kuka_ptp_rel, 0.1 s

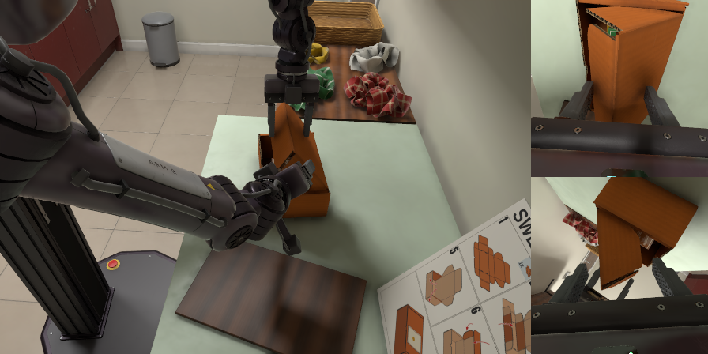R joints 69 53 -123 88 14 23 21, 507 -125 146, 35 82 -46, -80 0 -60, 84. L joints 84 16 -112 74 -55 8 59, 523 24 149, -1 -21 -98, 100 -1 -1, 66. Torso joints 906. Base. Camera 420 -657 641, 6 73 -68, 100 -6 1

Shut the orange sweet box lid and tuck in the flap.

R: PTP_REL {A1 -1.99, A2 5.47, A3 1.22, A4 4.93, A5 -0.31, A6 -2.94, A7 -4.72}
R: GRIP(44.4)
L: PTP_REL {A1 -0.86, A2 1.24, A3 -0.35, A4 2.74, A5 2.35, A6 -4.17, A7 0.92}
L: GRIP(65.9)
